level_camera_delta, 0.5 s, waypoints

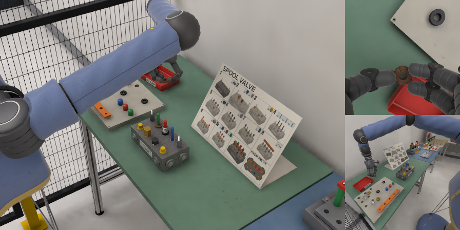R -35 1108 1613, -1 100 -1, -95 0 32, 17, tips 0 -22 159, 15 18 160, -15 19 160. Base. Camera 1174, 0 63 78, 100 0 0

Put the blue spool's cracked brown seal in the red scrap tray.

R490527617501549500486t500504498i500496498m500496498 B500500500
